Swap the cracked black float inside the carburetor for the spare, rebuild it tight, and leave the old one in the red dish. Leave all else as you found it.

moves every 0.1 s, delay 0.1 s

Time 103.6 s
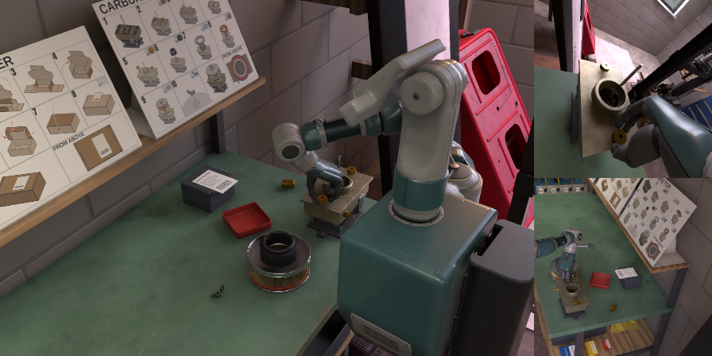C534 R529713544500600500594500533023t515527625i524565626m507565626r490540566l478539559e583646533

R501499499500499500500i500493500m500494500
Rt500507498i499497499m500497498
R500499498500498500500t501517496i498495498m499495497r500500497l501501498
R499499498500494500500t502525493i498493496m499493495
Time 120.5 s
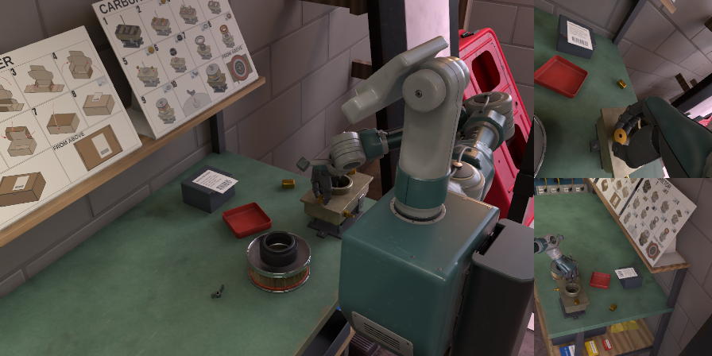C534 R528713543501600500463501593017t515529624i524562625m507561625r490541557l478540552e618645521

R500500498500460501500t502518494i498490497r500501499l500501499
R500500498500463500500e512503489
R500500498500464500500
R500499498500465501500t501518495r499502499
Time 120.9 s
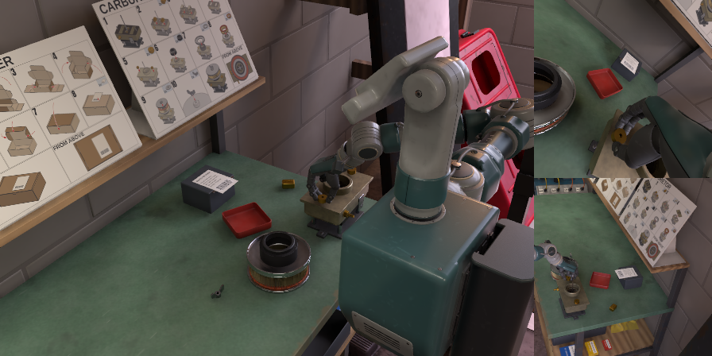C534 R528713543501600500415501553017t515530624i523562625m507561625r490541556l478541551e627646514

R500500498500466500500
R500500497500465500500
R500500497500463500500
R500500497501461500500
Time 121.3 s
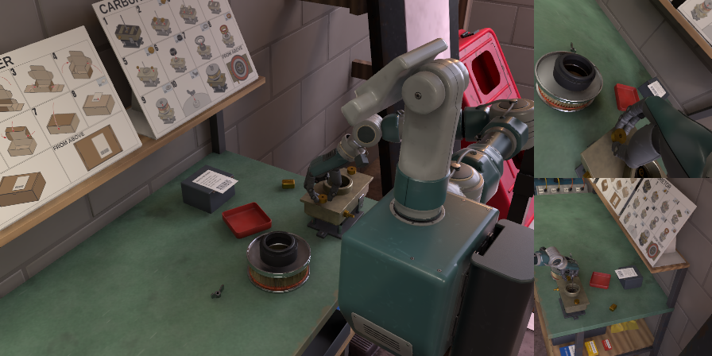C534 R528713543500600500400500504017t515530624i523562625m507561625r490543556l478542551e626646515

R500500497501455499500
R500500497500448499500
R500500498500445499500
R500500497501444499500
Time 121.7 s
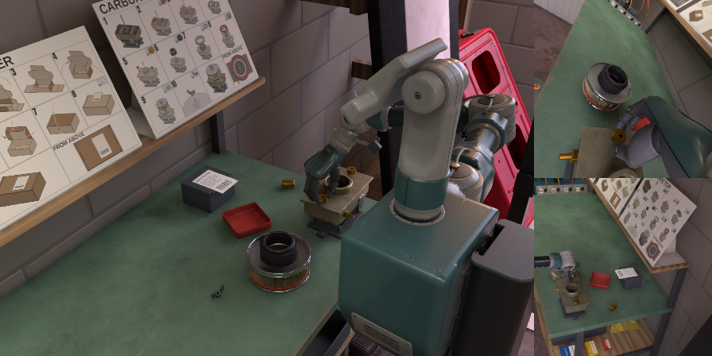C534 R528713543500600500419500441017t515529624i523562625m507561625r490543556l478542551e615646523

R500500497501443499500
R501500498500443499500
R501500498501444499500
R501500498501444499500
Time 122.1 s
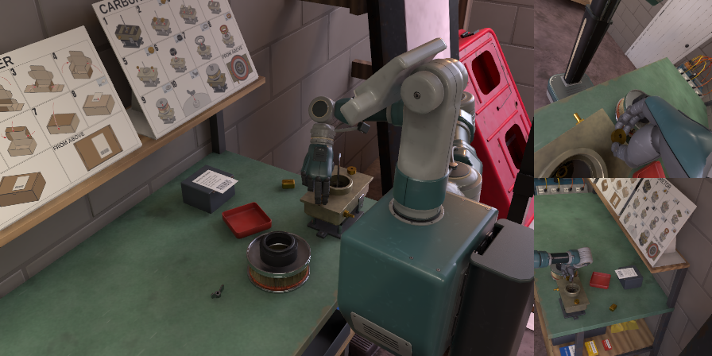C534 R528712543499600500491500400017t515529624i523562625m507560625r490543556l478542551e596648530

R500500498501460498500
R500500499501483498500t501520493i499491497m499493497
hold
hold
